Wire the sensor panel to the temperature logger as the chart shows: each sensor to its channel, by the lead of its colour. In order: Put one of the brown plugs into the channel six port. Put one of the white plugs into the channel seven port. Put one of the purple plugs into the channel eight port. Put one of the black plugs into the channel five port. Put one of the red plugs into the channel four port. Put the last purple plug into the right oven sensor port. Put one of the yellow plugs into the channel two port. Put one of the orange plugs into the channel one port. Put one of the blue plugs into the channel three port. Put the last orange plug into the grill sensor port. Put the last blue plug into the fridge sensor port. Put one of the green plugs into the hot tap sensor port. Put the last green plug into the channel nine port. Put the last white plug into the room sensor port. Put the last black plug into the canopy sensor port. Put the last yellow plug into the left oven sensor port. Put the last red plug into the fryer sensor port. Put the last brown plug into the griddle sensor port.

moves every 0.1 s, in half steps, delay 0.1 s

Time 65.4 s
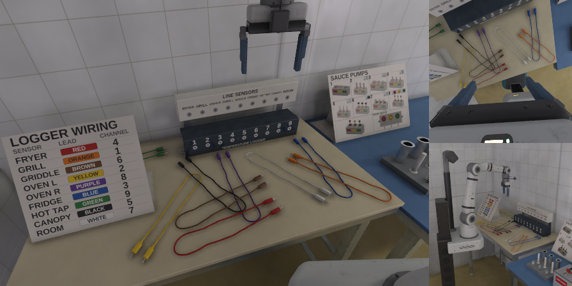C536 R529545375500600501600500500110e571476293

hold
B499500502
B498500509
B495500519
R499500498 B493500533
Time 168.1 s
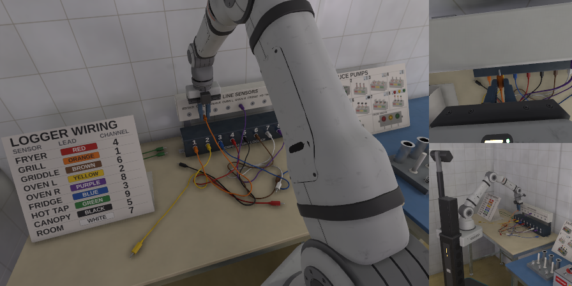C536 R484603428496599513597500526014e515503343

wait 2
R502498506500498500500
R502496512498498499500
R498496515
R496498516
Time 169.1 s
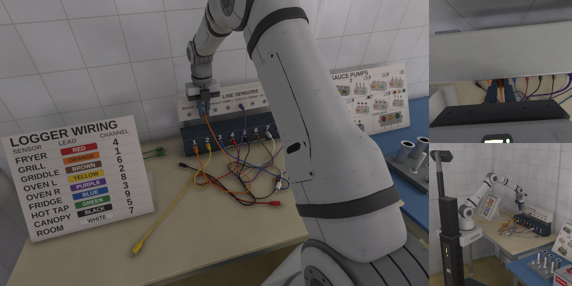C536 R483602432497599512596500527014e514506346

R495500518
R496500520502500501500
R496500520
R494500521
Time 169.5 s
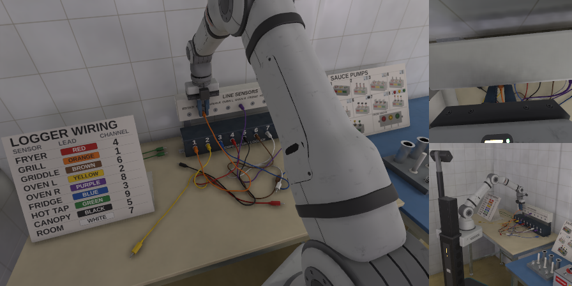C536 R483602434497599511596500527014e513509348

R496500520
hold
R498500507
R501500502
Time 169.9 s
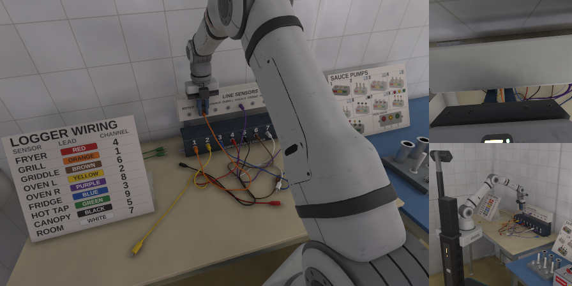C536 R483602435497599510596500527014e513510349

R500500500
R501498498
R501498496
hold
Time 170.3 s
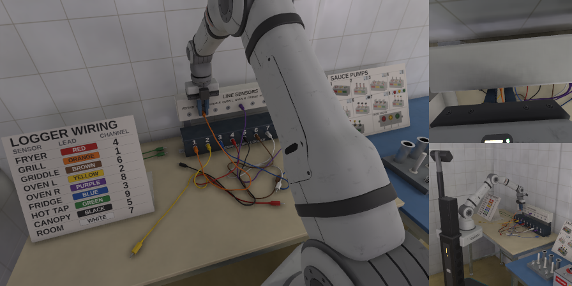C536 R483602435497599512596500527014e514508347

hold
R501498496500500500513
hold
hold
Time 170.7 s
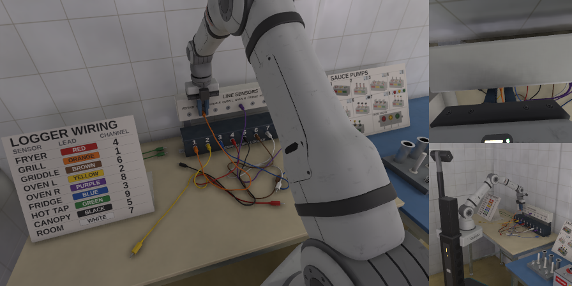C536 R483603435496599513596500527014e514508347

hold
hold
hold
R503490497
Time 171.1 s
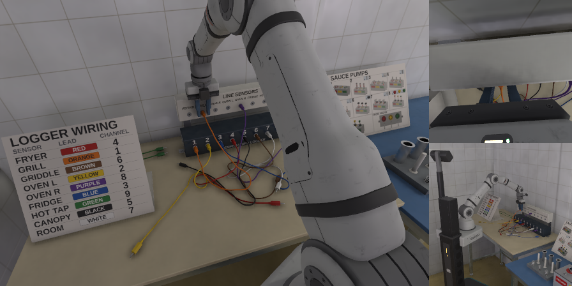C536 R483602434497599513596500527027e514508347

R506474494
R518464490500502500500
R534470490
R557482489500506500500
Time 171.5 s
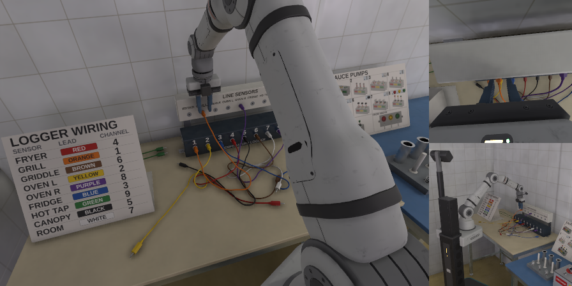C536 R485597433497599513597500526027e515505345

R580492488500508500500
R602498486500510500500
R621502484500512500500
R629508486500514500500
